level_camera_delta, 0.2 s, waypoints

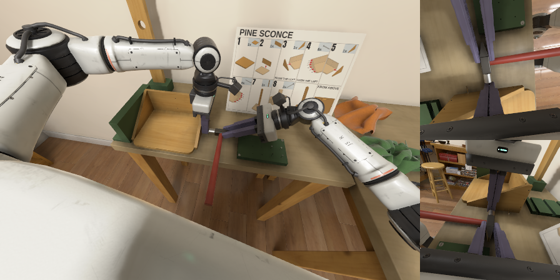R 61 397 348, -84 51 16, 18 0 98, 20. L -18 397 361, -3 100 1, -19 0 -98, 1. Base. Head 20 52. Camera 415, 0 79 62, 100 0 0

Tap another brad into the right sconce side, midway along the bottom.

R493499499499499502480 L498500501500500500533 B500500500 E499500
